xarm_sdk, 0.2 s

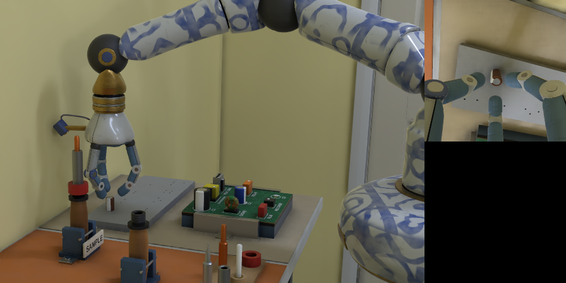R 624 -193 58, 0 0 -100, -51 -86 0, 28, tips 0 -23 146, 19 11 146, -19 11 146. Base. Camera 419 1029 455, 1 -97 -24, -100 -2 2
arm.set_servo_cartesian([624.4, -192.5, 58.1, -179.9, 0.0, -30.7])
arm.set_gripper_position(168)
arm.move_thumb(0.0, -22.5, 146.4)
arm.move_index(19.1, 10.9, 146.4)
arm.move_middle(-18.6, 11.0, 146.2)
base.move(0.0, 0.0, 0.0)

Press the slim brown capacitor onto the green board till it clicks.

arm.set_servo_cartesian([625.0, -193.5, 48.8, -179.9, 0.0, -31.0])
arm.set_gripper_position(143)
arm.move_thumb(0.0, -19.0, 146.4)
arm.move_index(16.1, 9.4, 146.4)
arm.move_middle(-16.7, 9.5, 146.2)
base.move(0.1, 0.0, 0.0)
